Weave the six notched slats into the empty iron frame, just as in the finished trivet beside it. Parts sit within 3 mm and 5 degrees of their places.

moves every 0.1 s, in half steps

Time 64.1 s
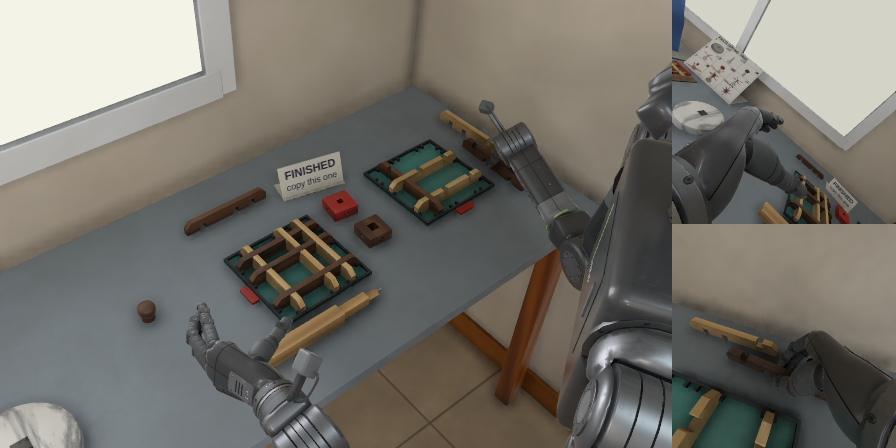C543 R598757575470588538578500562008t516537625i522560624m504559624r490540566l479539560e618724467 L472693407501522597599513496096t515512623i521394624m504394625r487393622l472396602e549719311

Rt499514496
Rt499515496
Rt499515495
hold
R500492500
R500480500
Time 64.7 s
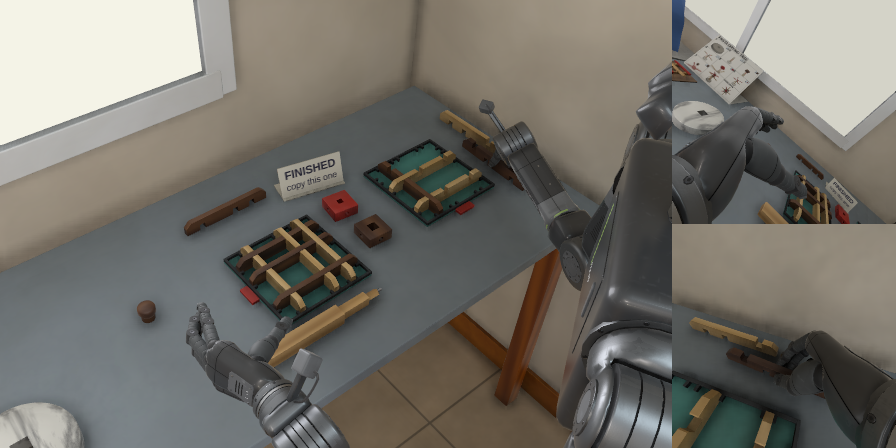C543 R598756575470588537578500562007t515538625i522561624m504560624r490540566l479539560e618724467 L472693407501522597599513496096t515512623i521394624m504394625r487393622l472396602e549719311

R498464500
R498448500
R498444500
R500452500
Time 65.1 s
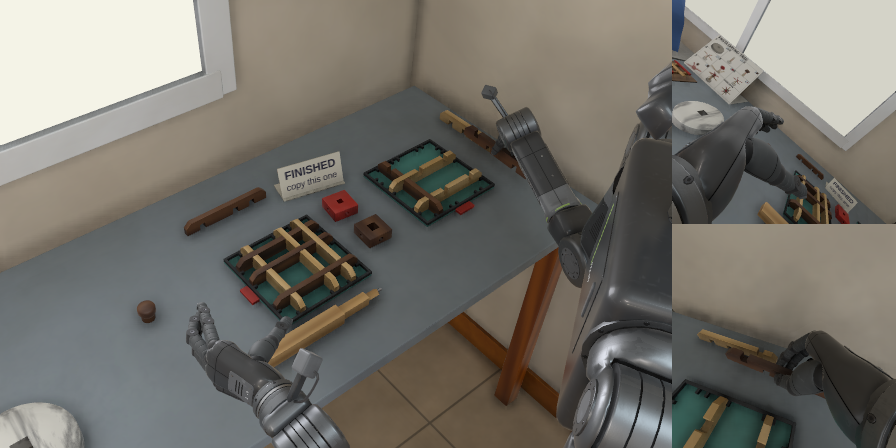C543 R598746575470588538578500562007t515538625i522561624m504560624r490540566l479539560e617723468 L472693407501522597599513496096t515512623i521394624m504394625r487393622l472396602e549719311

R500472498e507498507
hold
R498496498
hold
hold
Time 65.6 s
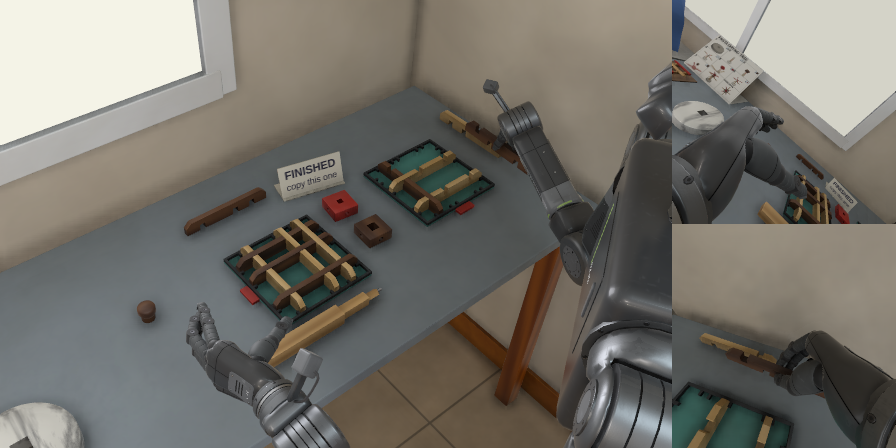C543 R598744575470588538578500562007t515538625i522561624m504560624r490540566l479539560e618723469 L472693407501522597599513496096t515512623i521394624m504394625r487393622l472396602e549719311

R493486496
R483474494
R464466486
R445464478500498500500
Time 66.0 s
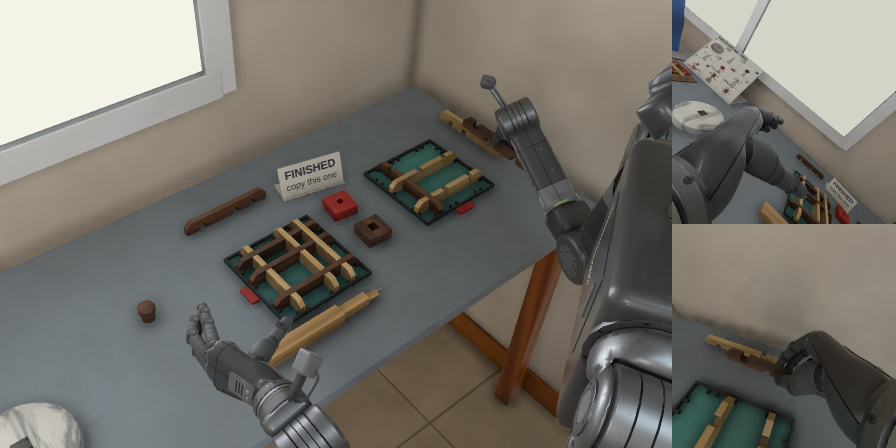C543 R596741575470588538578500562007t515538625i522561624m504560624r490540566l479539560e616723469 L472693407501522597599513496096t515512623i521394624m504394625r487393622l472396602e549719311

R424470470498498500500
R413478466498498500500
R406488462498498500500e453500492
R406494462498496500500e461498492
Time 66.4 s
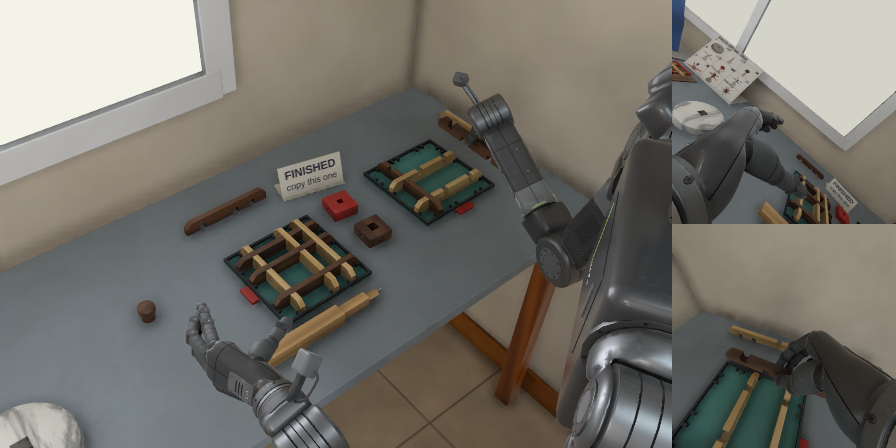C543 R578736567470588536577501564007t515538625i522561624m504560624r490540566l479539560e607723468 L472693407501522597599513496096t515512623i521394624m504394625r487393622l472396602e549719311

R407502465e477496501
R409512465498496502500e479496502
R423524470e493496507
R438532475e495498503
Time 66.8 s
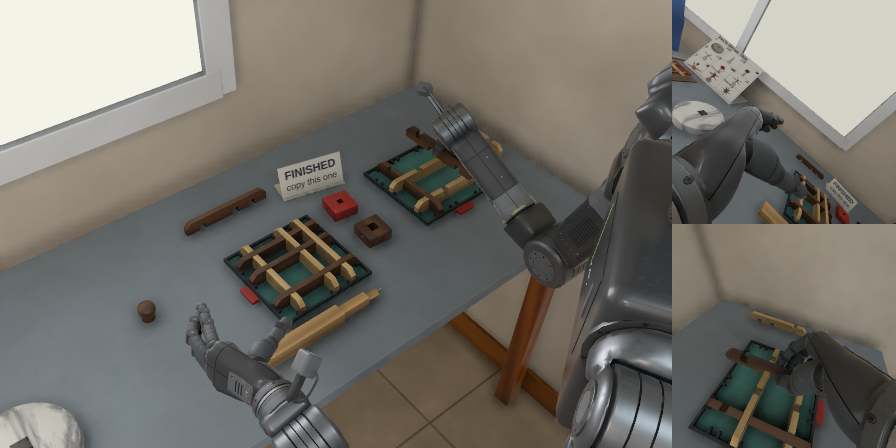C543 R560738560469588535576502565007t515538625i522561624m504560624r490540566l479539560e602722468 L472693407501522597599513496096t515512623i521394624m504394625r487393622l472396602e549719311

R464532484
R484528490
R495522497
R500518498
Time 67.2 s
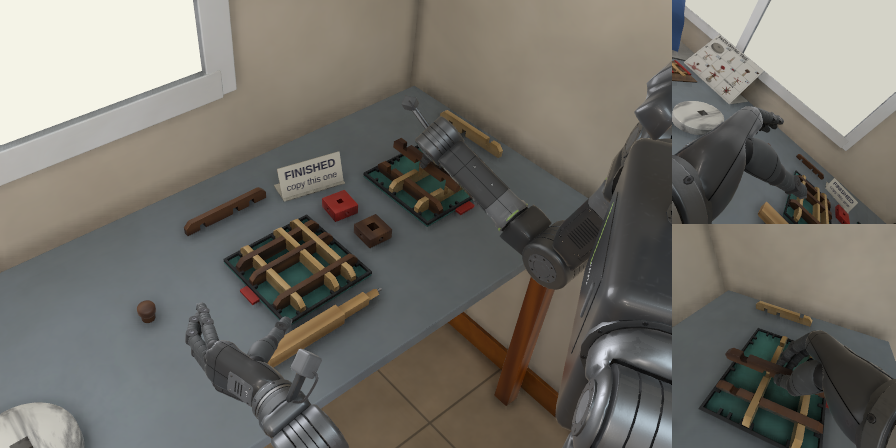C543 R555744558469588534576502565007t515538625i522561624m504561624r490540566l479539560e602722467 L472693407501522597599513496096t515512623i521394624m504394625r487393622l472396602e549719311

R500508500
hold
R500498500
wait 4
R502498500
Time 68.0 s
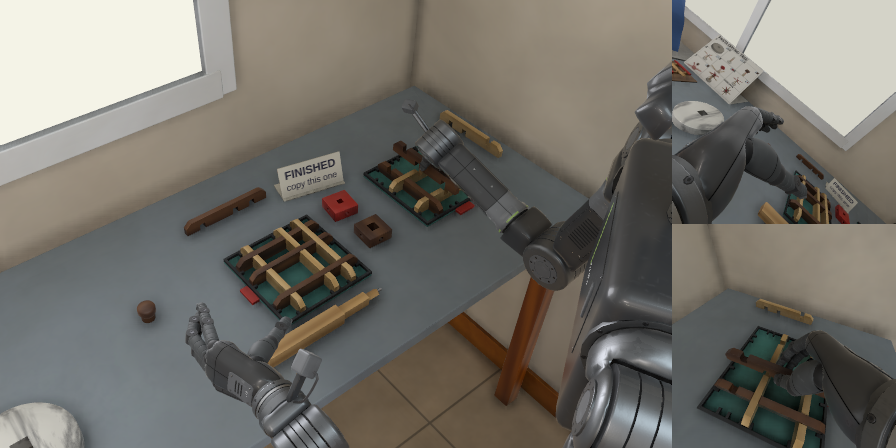C543 R555746558468588534576502565007t515538625i522561624m504561624r490540566l479539560e602722467 L472693407501522597599513496096t515512623i521394624m504394625r487393622l472396602e549719311

hold
hold
hold
R500502498500500498500
R501506496
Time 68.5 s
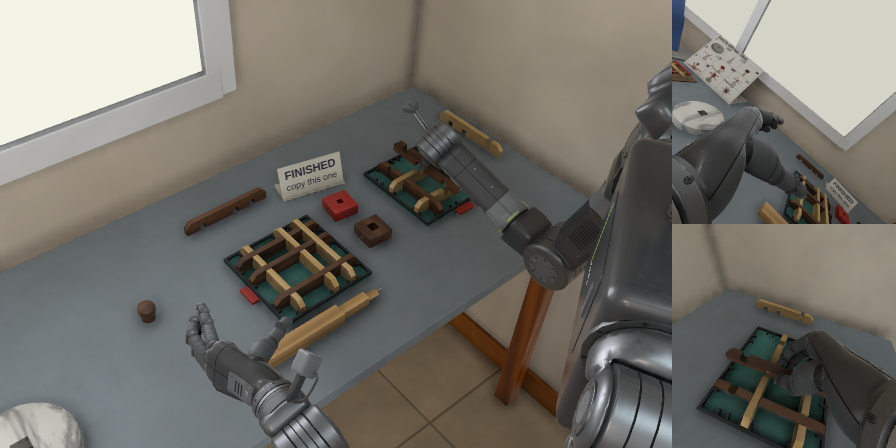C543 R555746558469589534576501565007t515538625i522561624m504561624r490540566l479539560e602722467 L472693407501522597599513496096t515512623i521394624m504394625r487393622l472396602e549719311

R501512496
R500514498
R500516500
R500516500
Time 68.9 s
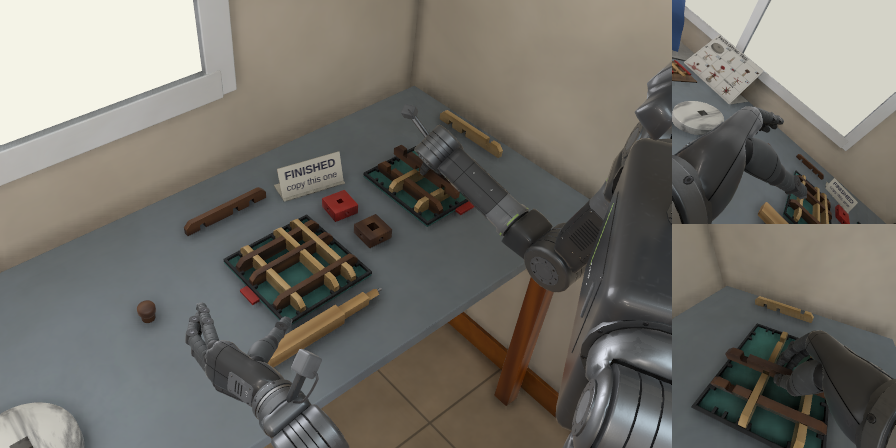C543 R556749558469589534576501565007t515538625i522561624m504561624r490540566l479539560e603723467 L472693407501522597599513496096t515512623i521394624m504394625r487393622l472396602e549719311

R498516500
R500514498
R500510498
R500508498
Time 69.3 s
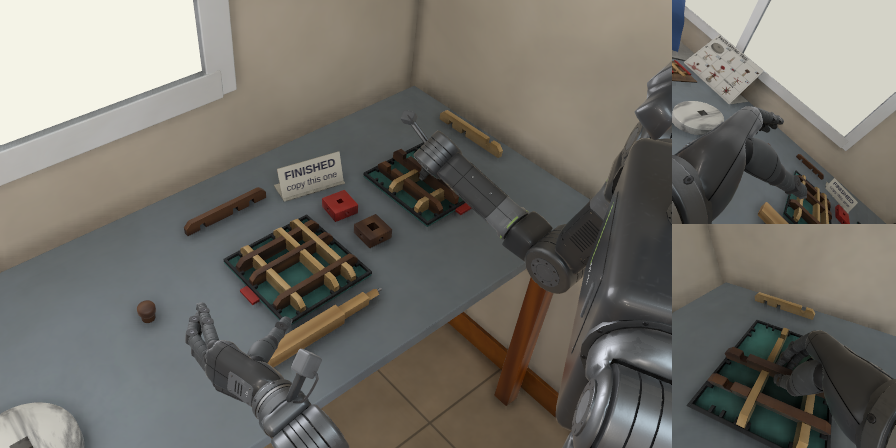C543 R556752558469589534576501565007t515538625i522561624m504561625r490540566l479539560e603723466 L472693407501522597599513496096t515512623i521394624m504394625r487393622l472396602e549719311

R500508500
R500508500
R500508498
R500506498
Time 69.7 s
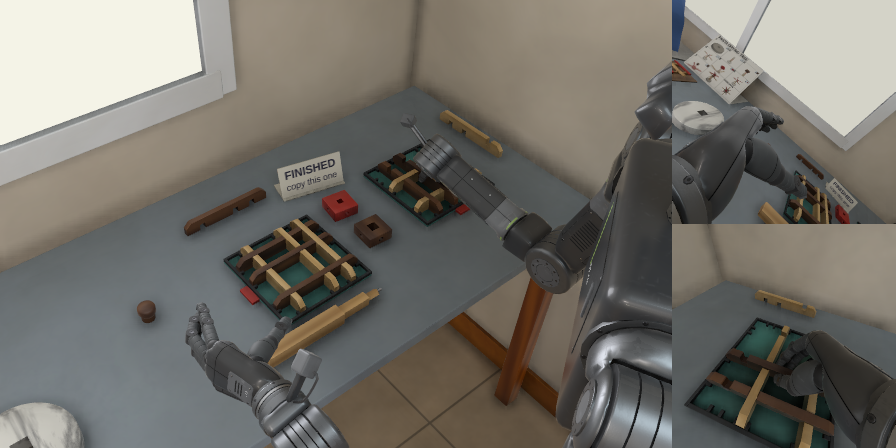C543 R555754558469589534576501565007t515538625i522561624m504561624r490540566l479539560e603723466 L472693407501522597599513496096t515512623i521394624m504394625r487393622l472396602e549719311

R500504498
hold
hold
R500502500
R498500500
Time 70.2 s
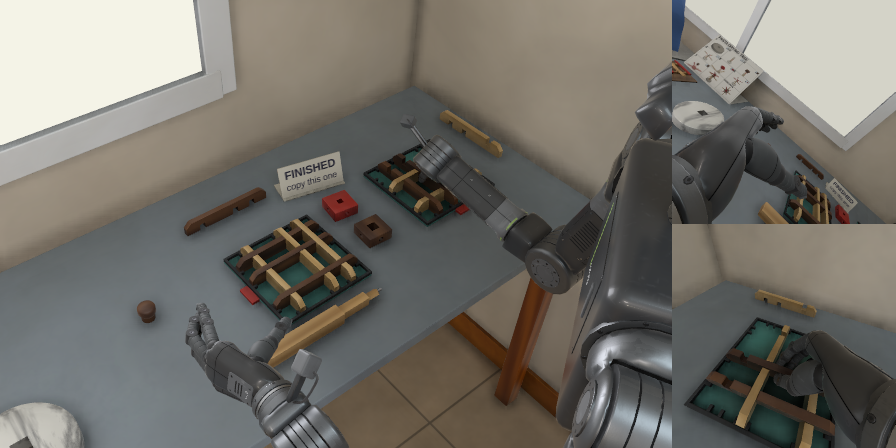C543 R555755558469589534576501565007t515539625i522561624m504561625r490540566l479539560e603723466 L472693407501522597599513496096t515512623i521394624m504394625r487393622l472396602e549719311

hold
R498498498
Re511500508
R501500496
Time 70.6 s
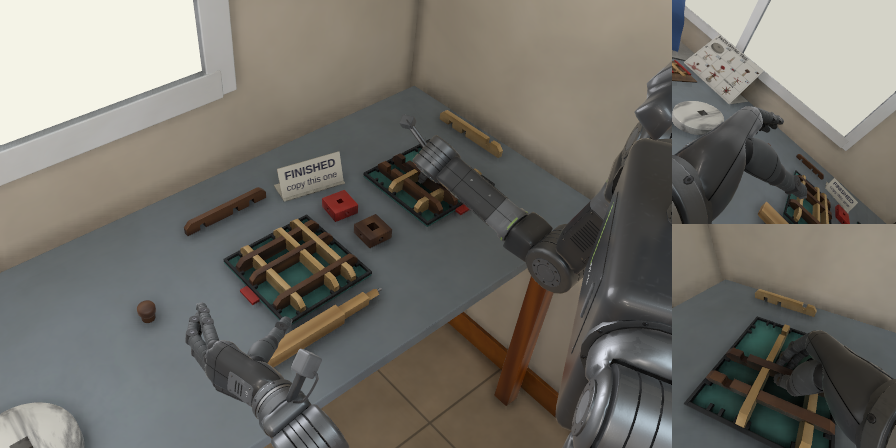C543 R555755558469589534576501565007t515539625i522561624m504561625r490540566l479539560e603723466 L472693407501522597599513496096t515512623i521394624m504394625r487393622l472396602e549719311

R502500498
R504500499
R502500500
R502502502
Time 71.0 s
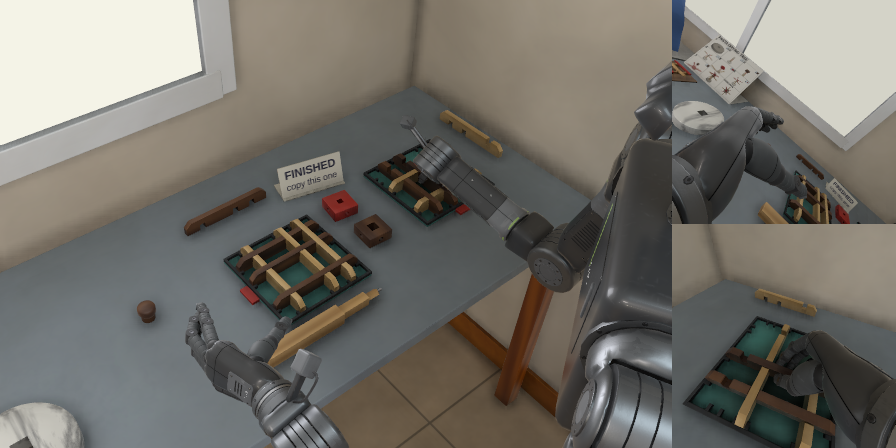C543 R555755558469589534576501565007t515539625i522561624m504561625r490540566l479539560e604723467 L472693407501522597599513496096t515512623i521394624m504394625r487393622l472396602e548719311

R500504500
R500506498
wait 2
Rt499503499i500497499m500497499
Rt499500500i500499500m500499500
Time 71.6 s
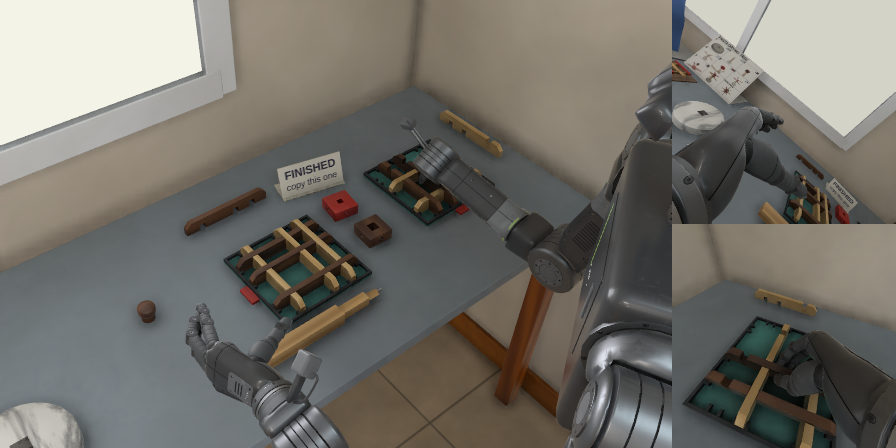C543 R555755558469588535576501565008t515538625i522561624m504561625r490540566l479539560e604723467 L472693407501522598599513496096t515512623i521394624m504394625r487393622l472396602e548719311

Rt500499500i500501500m500501500
Rt500499500i500502500m500502500
R498500500t500499500i500503500m500503500
Rt500498500i500503500m500503500
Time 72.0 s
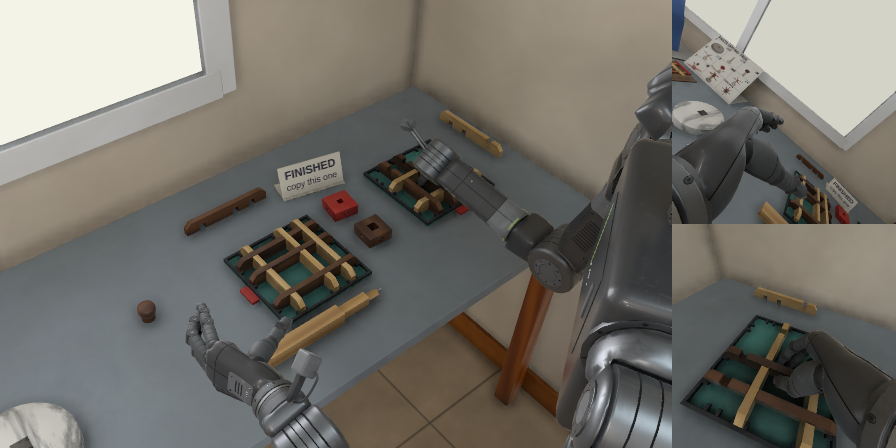C543 R555756558469589534576501565013t515536625i522564624m504563625r490540566l479539560e604723467 L472693407501522597599513496096t515512623i521394624m504394625r487393622l472396602e548719311

Rt500498499
R500498500500500500500i500499500m500499500
Rt500499500i500498500m500498500
Ri500496500m500497500
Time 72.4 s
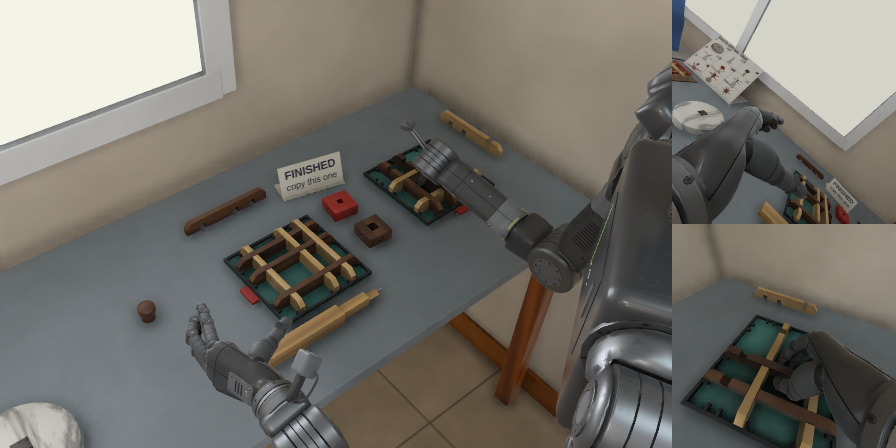C543 R555756558469589534576501565014t515534625i522563624m504563625r490540566l479539560e604723467 L472693407501522597599513496096t515512623i521394624m504394625r487393622l472396602e548719311

Ri500496500
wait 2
Ri500498500
Ri500497499
hold
Ri499497499
hold
Rt500498500i499499499m500501500
Rt500493499i500502499m501503500
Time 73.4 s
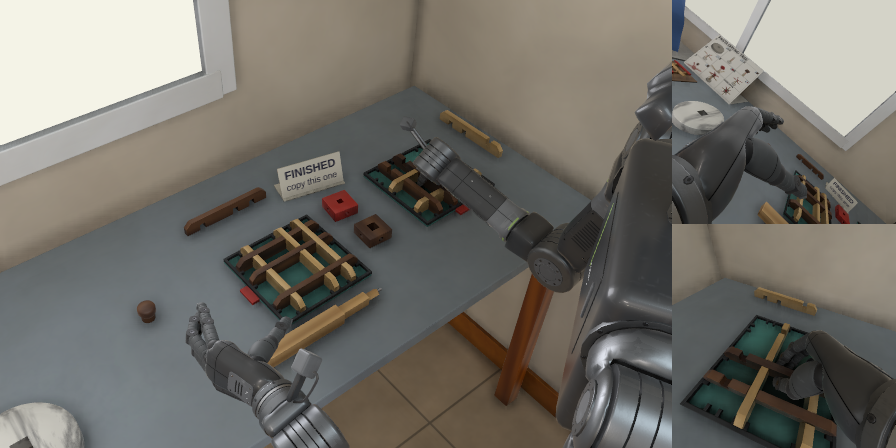C543 R556756558469589534576501565012t515534625i522560625m504562625r490540566l479539560e604723467 L472693407501522597599513496096t515512623i521394624m504394625r487393622l472396602e548719311

Rt500494499i501504500m502504500
Ri502504501
Ri502503501
Ri501502501m501501501l500499500
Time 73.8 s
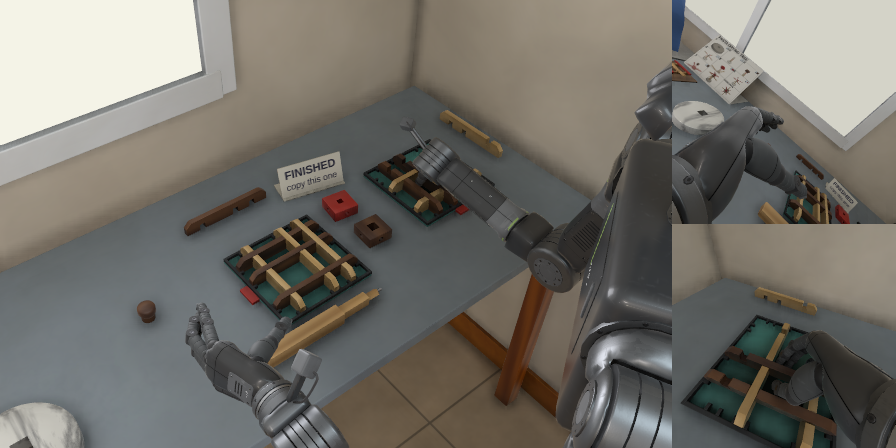C543 R555756558469589534576501565023t515528624i524566625m506566625r490540566l479539560e604723467 L472693407501522597599513496096t515512623i521394624m504394625r487393622l472396602e548719311

hold
hold
R500482500e505498507
R500462500l501501500
R505438505
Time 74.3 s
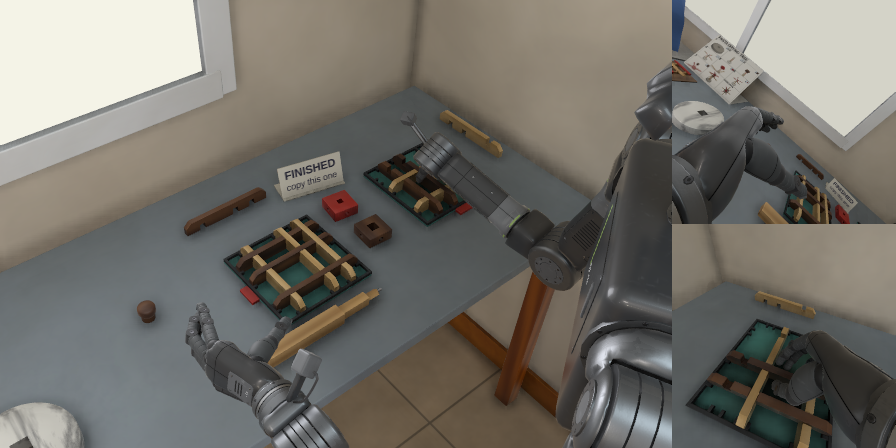C543 R555753558469589534576501565023t515528624i524566625m506566626r490540566l479539560e605723468 L472693407501522597599513496096t515512623i521394624m504394625r487393622l472396602e548719311

R511422515
R528422543498502498500
R547432569
R562454586498502498500e517470565
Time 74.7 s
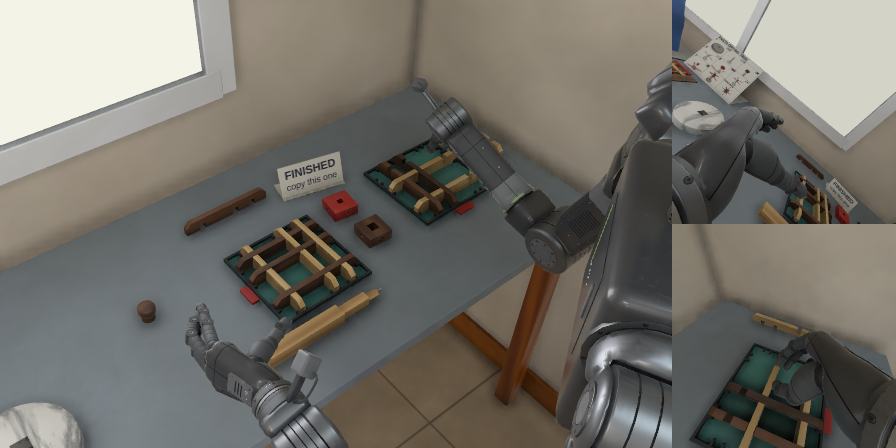C543 R562737568471589534576501565023t515528624i524566625m506566626r490540566l479539560e604720475 L472693407501522598599513496096t515512623i521394624m504394625r487393622l472396602e548719311

R566470593500502498500e525468564
R570484596500502498500
R572494595
R572506595502502500500
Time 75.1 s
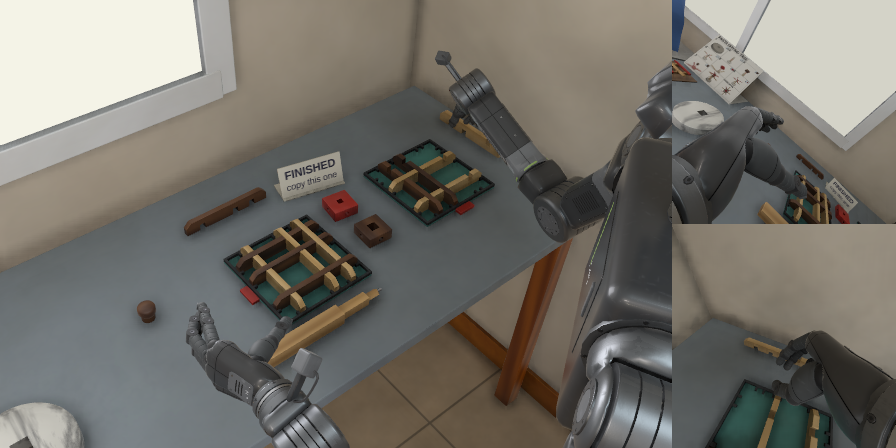C543 R577735588472590534577500564023t515528624i524566625m506566626r490540566l479539560e609713487 L472693407501522597599513496096t515512623i521394624m504394625r487393622l472396602e549719311

R569516590
R560530576502504500500
R545536558
R530538535502502500500
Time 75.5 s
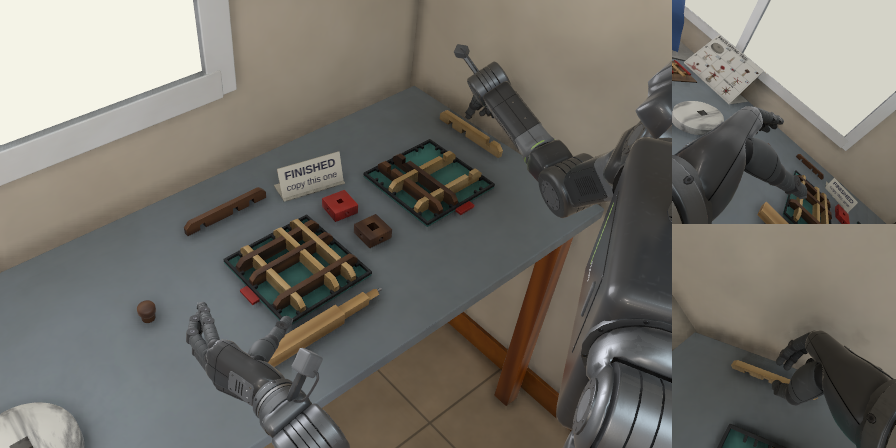C543 R588742603472589535578501562023t515528624i524566625m506566626r490540566l479539560e611707496 L472693407501522597599513496096t515512623i521394624m504394625r487393622l472396602e549719311

R513532515504500501500
R504520503
hold
R498498498500500500500
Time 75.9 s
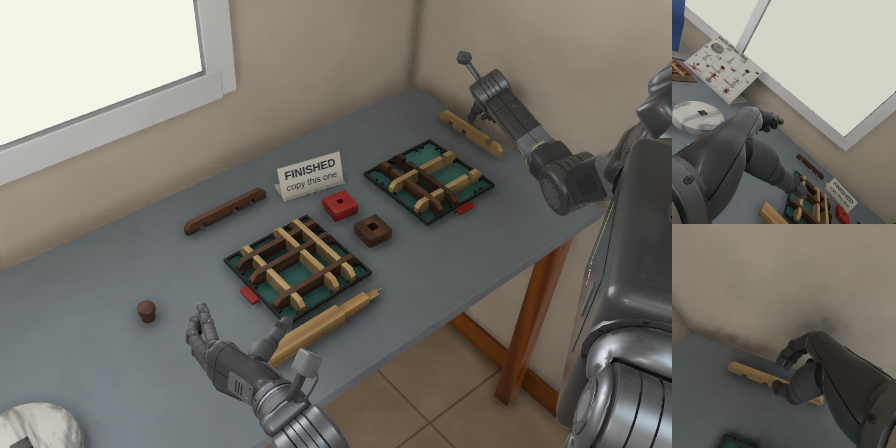C543 R589745604471589536578500563023t515528624i524566625m506566626r490540566l479539560e611706497 L472693407501522597599513496096t515512623i521394624m504394625r487393622l472396602e549719311

hold
hold
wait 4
R498518498t500499500i500501500m500501500
R498540498
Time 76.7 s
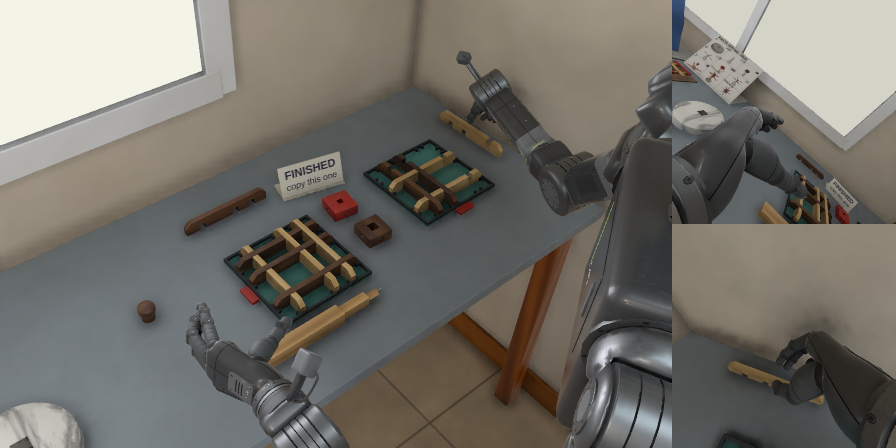C543 R589746604471589536578500563024t515528624i524566625m506566626r490540566l479539560e611706497 L472693407501522597599513496096t515512623i521394624m504394625r487393622l472396602e549719311

R498550498
R498542498
R498528498
R500514498
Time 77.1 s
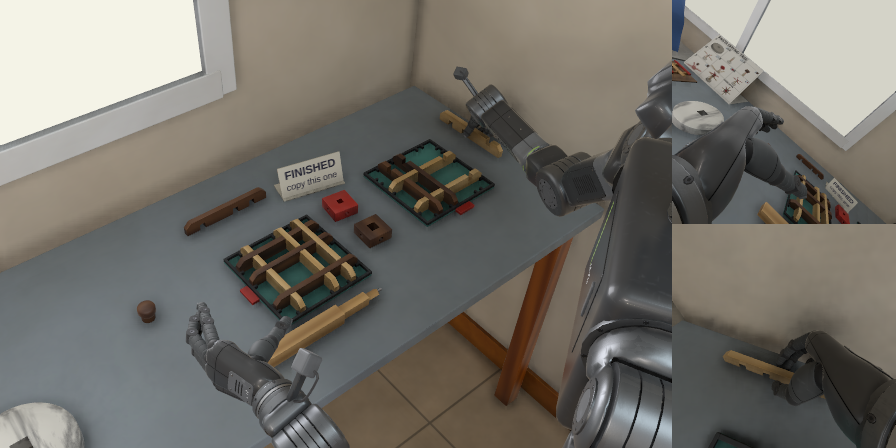C543 R589756604471589536578500562025t515527624i524567626m506567626r490540566l479539560e610706496 L472693407501522597599513496096t515512623i521394624m504394625r487393622l472396602e549719311

R500502498
R500498498
hold
hold
Rt500506500i498497500m498496500
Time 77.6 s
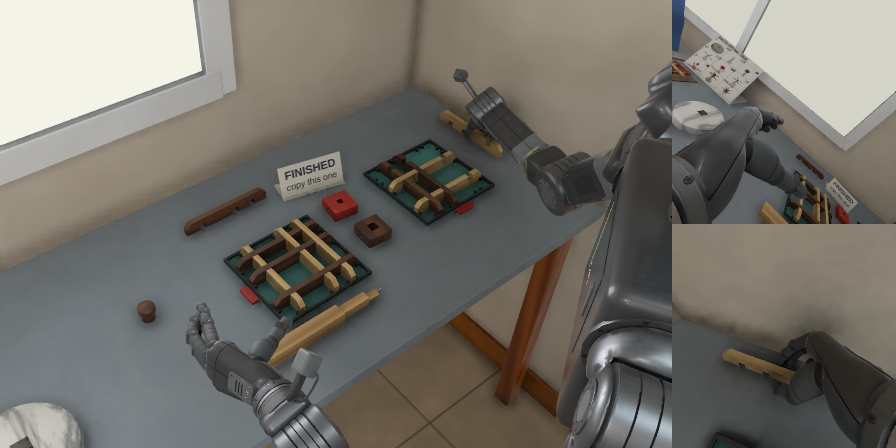C543 R589756604471589536578500563025t515527624i524567626m506567626r490540566l479539560e609706496 L472693407501522597599513496096t515512623i521394624m504394625r487393622l472396602e549719311

Ri498494498m498494498
Rt500507500i498493498m498494498
Rt501507500i499494498m499494498
Rt501508499i500495499m500495498
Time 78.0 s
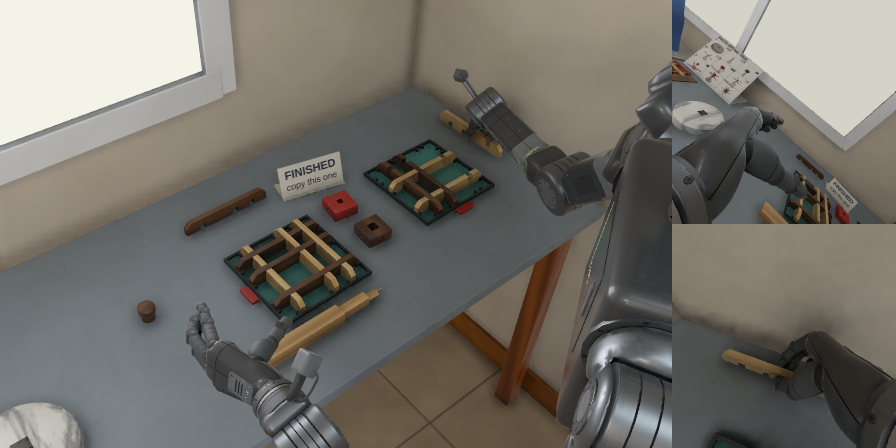C543 R589756604471589536578500563010t515535624i522560624m504560624r490540566l479539560e609706496 L472693407501522597599513496096t515512623i521394624m504394625r487393622l472396602e549719311

Rt502509499i500496499m500495498
Rt501510498m501495498
Rt501511498i499496500
Rt500513496
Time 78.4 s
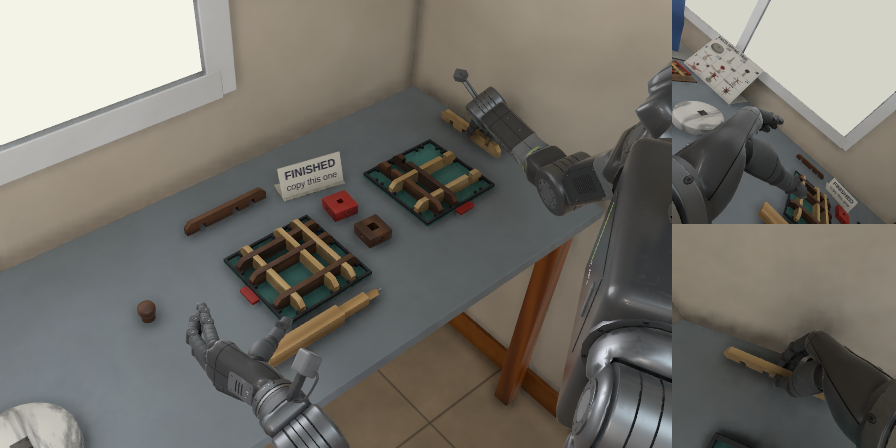C543 R589756604471589536578500563008t516536625i522560624m504559624r490540566l479539560e609706496 L472693407501522597599513496096t515512623i521394624m504394625r487393622l472396602e549719311

Rt500514496
Rt499515495
Ri500495498
hold
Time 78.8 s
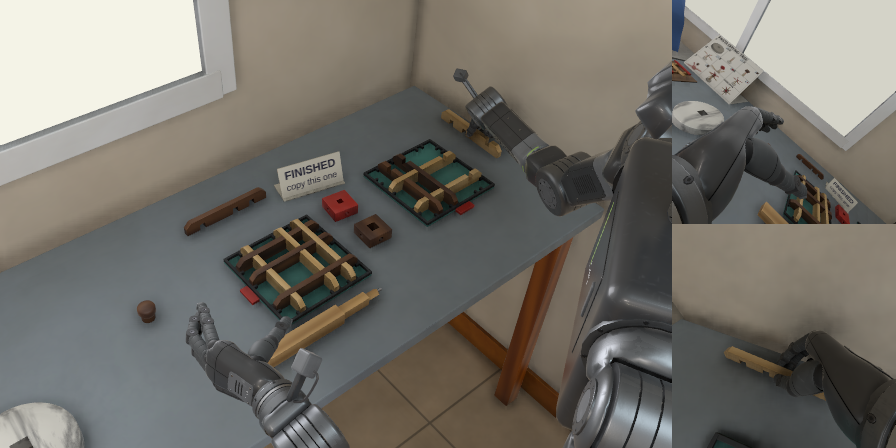C543 R589756604471589536578500563007t515538625i521560625m505560624r490540566l479539560e609706496 L472693407501522597599513496096t515512623i521394624m504394625r487393622l472396602e549719311

R500492498
R500480498
R498464498
R498448500e512500502
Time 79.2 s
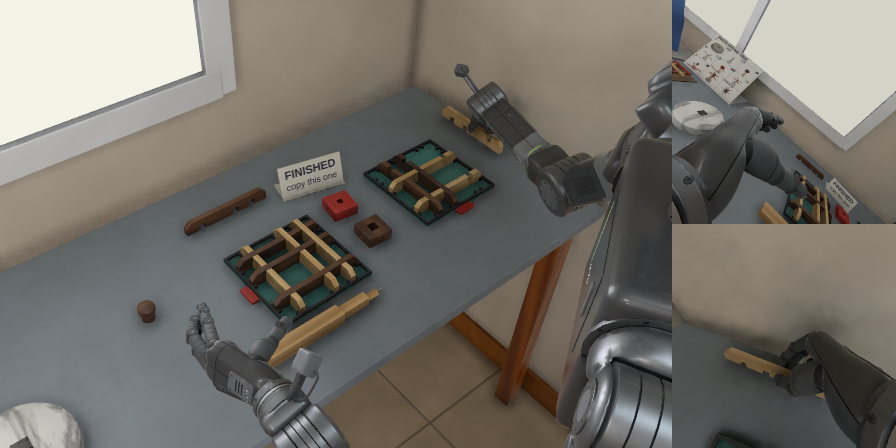C543 R589752604471589536578500562007t515538625i522561625m505560624r490540566l479539560e610706496 L472693407501522597599513496096t515512623i521394624m504394625r487393622l472396602e549719311

R498444500e513498505
R500452500
R500470498
R500484498
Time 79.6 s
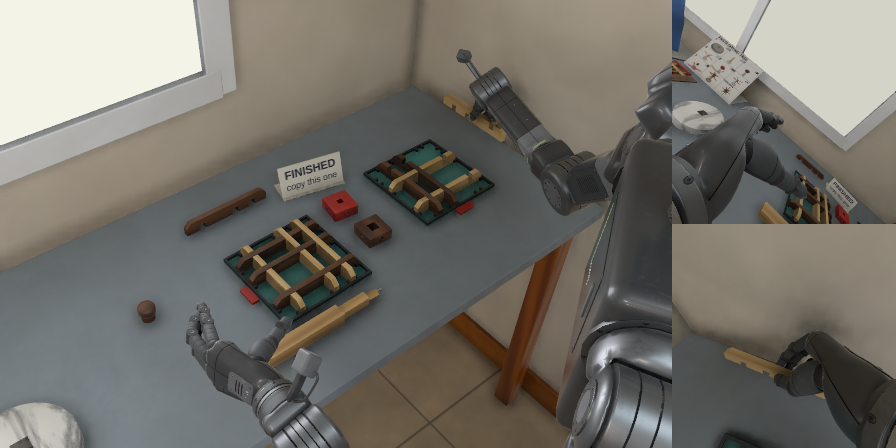C543 R589744604471589536578500562007t515538625i522561625m505560624r490540566l479539560e612706497 L472693407501522597599513496096t515512623i521394624m504394625r487393622l472396602e548719311

hold
hold
hold
R493484494500496500500
R486472489500490500500
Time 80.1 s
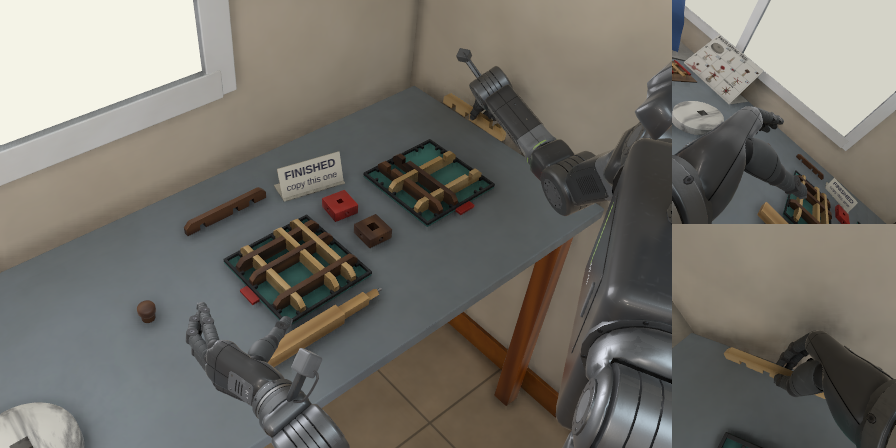C543 R588743604471589535578500563007t515538625i522561625m505560624r490540566l479539560e612706497 L472693407501522597599513496096t515512623i521394624m504394625r487393622l472396602e548719311

R473464482500478500500
R463464474500464500500
R453466470500452500500
R452474468500446500500
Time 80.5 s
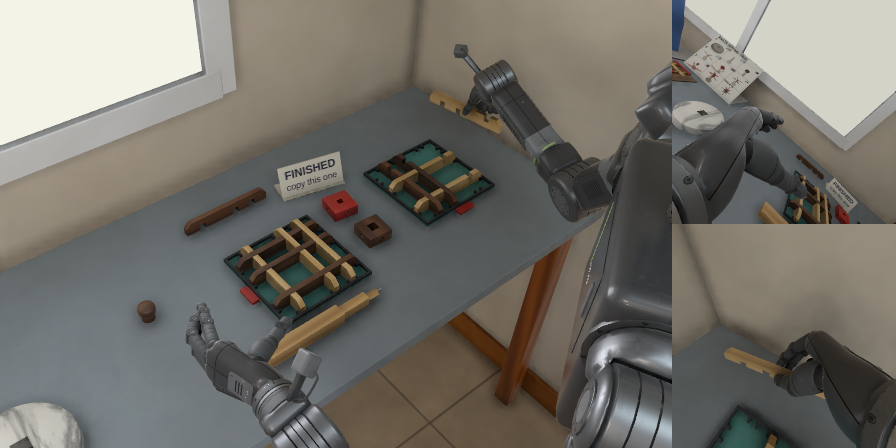C543 R581737599464589528561500579007t515538625i522561625m505560624r490540566l479539560e616708495 L472693407501522597599513496096t515512623i521394624m504394625r487393622l472396602e548719311

R450480467500442500500
R452486468500440502500
R452490468500440502500
R452494468500440502500
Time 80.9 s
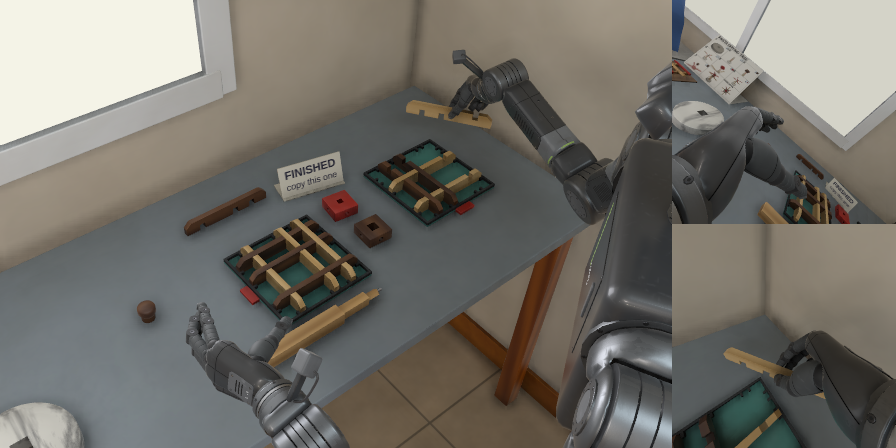C543 R571734592456589511525501597007t515538625i522561625m505560624r490540566l479539560e623708494 L472693407501522597599513496096t515512623i521394624m504394625r487393622l472396602e548719311

R453496470500440502500
R453500470500440502500
R455502470500442502500
R455506468500442502500
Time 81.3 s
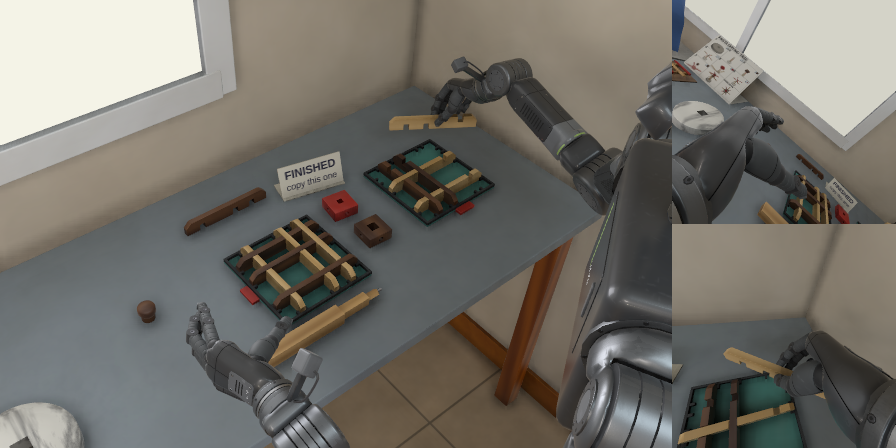C543 R563734586454589494488501599007t515538625i522561625m505560624r490540566l479539560e627704498 L472693407501522597599513496096t515512623i521394624m504394625r487393622l472396602e548719311

R455512468500442502500
R457516471500442500500
R461524473500448500500
R468528477502456502500
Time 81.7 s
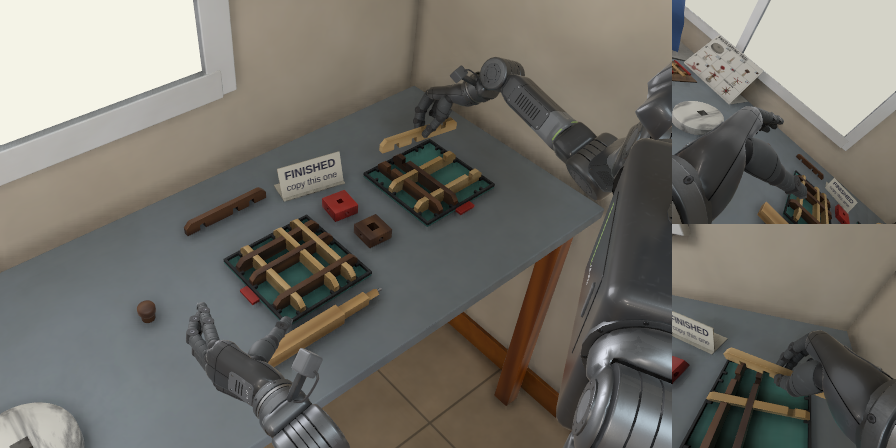C543 R553738578461589475446501584007t515538625i522561625m505560624r490540566l479539560e623700503 L472693407501522597599513496096t515512623i521394624m504394625r487393622l472396602e548719311

R479530483500470502500
R488528489500484500500
R495522495
R499518496
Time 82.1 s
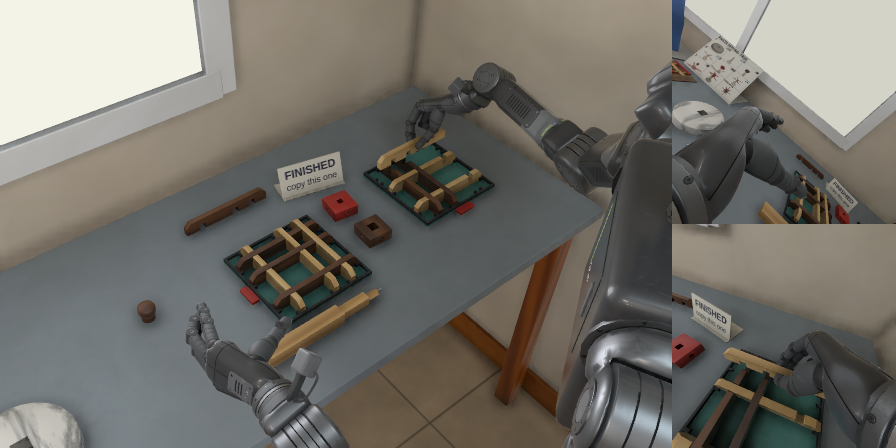C543 R550745576465588469435501576007t515538625i522561625m505560624r490540566l479539560e618699504 L472693407501522597599513496096t515512623i521394624m504394625r487393622l472396602e548719311

R500508500
hold
hold
hold
R500500498500498500500
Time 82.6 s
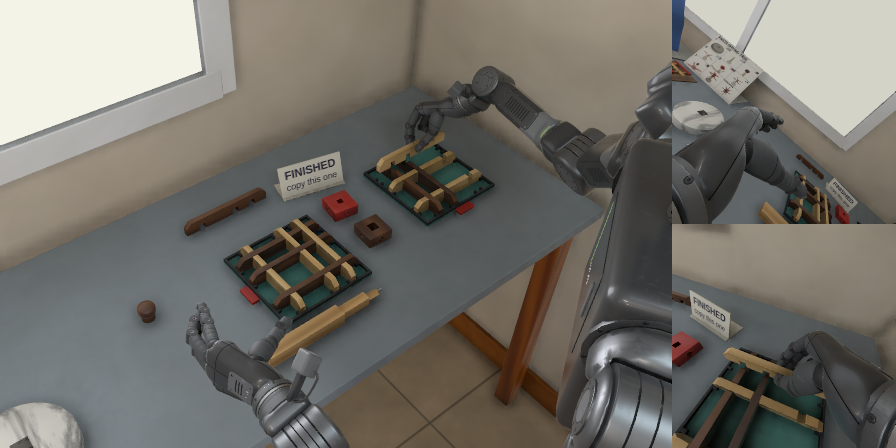C543 R550746576465588469435501576007t515538625i522561625m505560624r490540566l479539560e617699504 L472693407501522597599513496096t515512623i521394624m504394625r487393622l472396602e548719311

R500506498500498502500
R500510498
R500514498
R500514498
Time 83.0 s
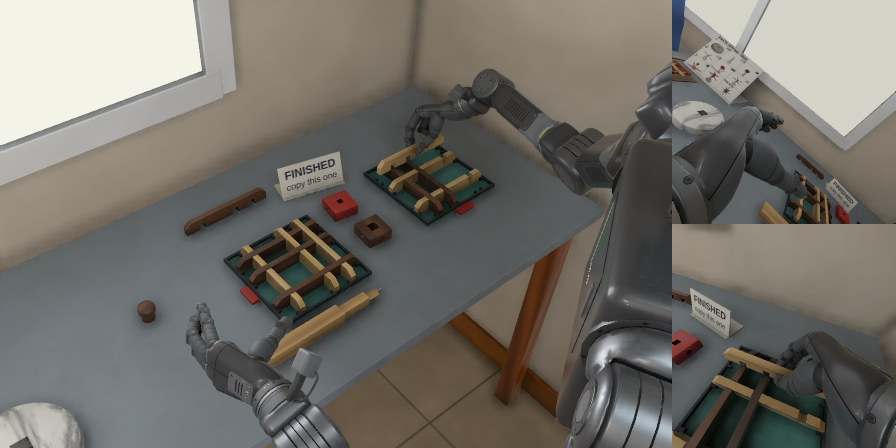C543 R550748576464588469434500575007t515538625i522561625m505560624r490540566l479539560e616699504 L472693407501522597599513496096t515512623i521394624m504394625r487393622l472396602e548719311

R500516498
R500516498
R500514498
R498510498
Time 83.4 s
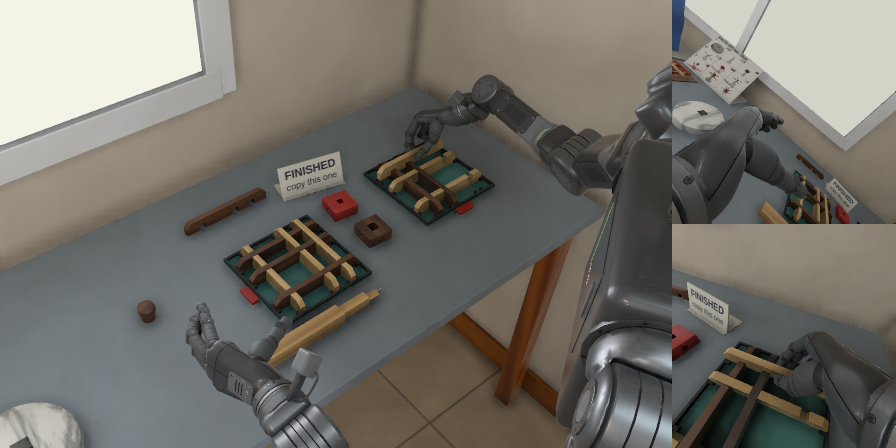C543 R551752576464588469434500575007t515538625i522561625m505560624r490540566l479539560e615699504 L472693407501522597599513496096t515512623i521394624m504394625r487393622l472396602e548719311

R498506498
R498506498
R500506498
R500506498
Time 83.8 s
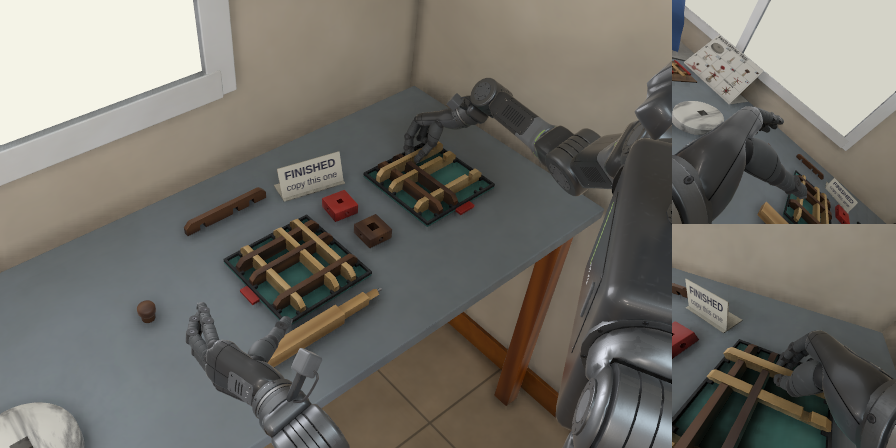C543 R550754576464588469434500575007t515538625i522561625m505560624r490540566l479539560e614699504 L472693407501522597599513496096t515512623i521394624m504394625r487393622l472396602e548719311

R500508498
hold
hold
hold
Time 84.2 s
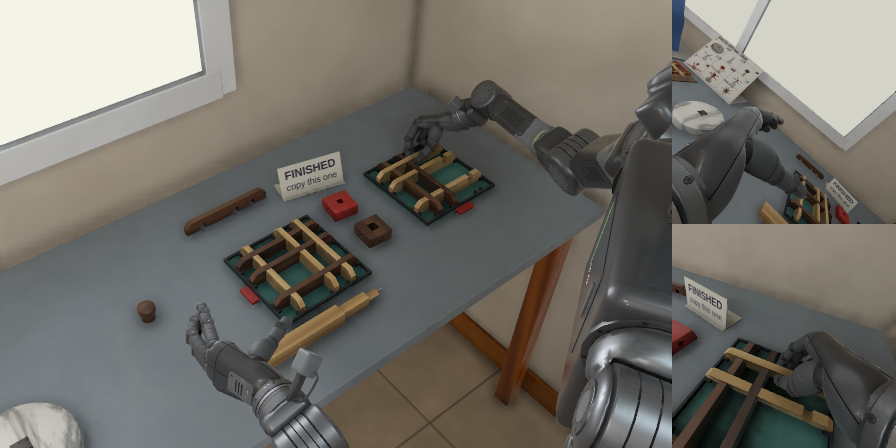C543 R551755576464588469434500575007t515538625i522561625m505560624r490540566l479539560e614699504 L472693407501522597599513496096t515512623i521394624m504394625r487393622l472396602e548719311

Rt499504499i500496499m500496499
Rt500501500i500499500m500499500
Rt500499500i500501500m500501500
hold
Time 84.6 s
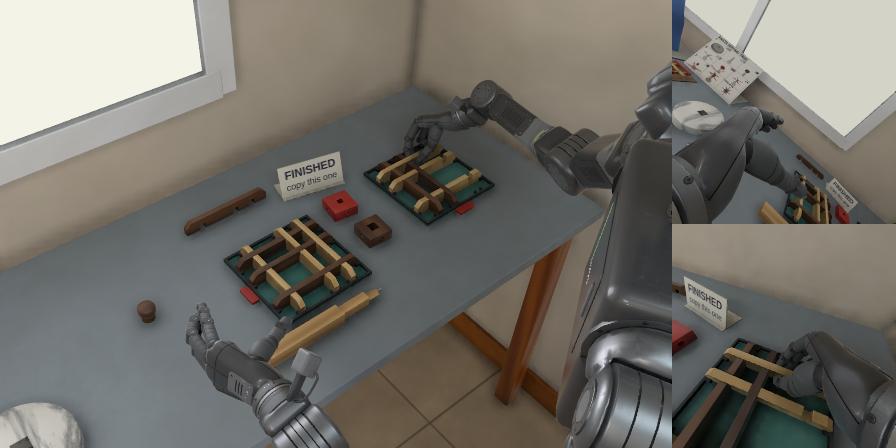C543 R551755576464588469434500575010t515537625i522561625m504561624r490540566l479539560e614699504 L472693407501522597599513496096t515512623i521394624m504394625r487393622l472396602e548719311

Rt500499500i500502500m500502500
Rt500498500i500503500m500503500
Rt500497500i500503500m500503500
Rt500496499
Rt500495499i501500500m501501500
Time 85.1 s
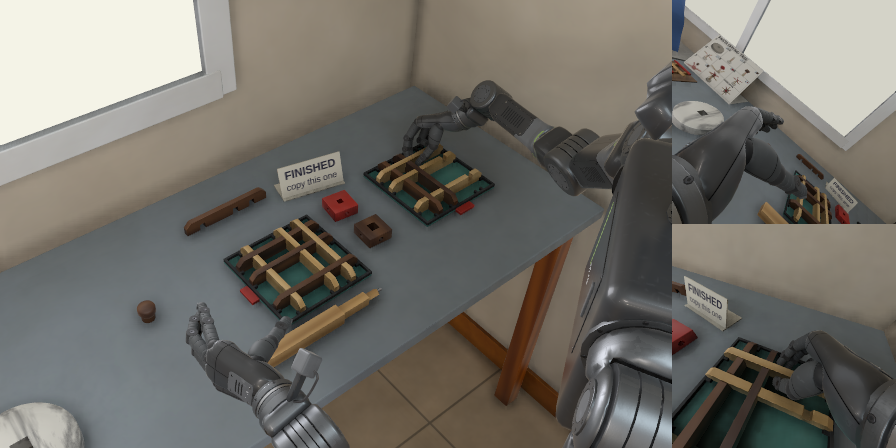C543 R551755576464588469434500575017t515533625i522565625m504565624r490540566l479539560e614699504 L472693407501522597599513496096t515512623i521394624m504394625r487393622l472396602e548719311

Ri501499500m501499500
Rt500498500i501498500m501498501
hold
Ri501499500
Rm501500500
